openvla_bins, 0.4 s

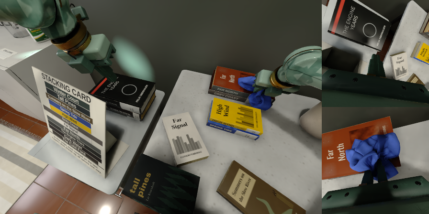R 393 -66 525, 18 16 97, 94 27 -22, 11. L -144 -88 385, 24 38 89, 96 2 -27, 0. Base. Head 9 52. Camera 1193, 0 -62 -78

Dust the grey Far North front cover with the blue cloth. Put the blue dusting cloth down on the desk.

65 108 144 128 128 129 14 128 128 128 128 128 128 0 128 128 128 128 128
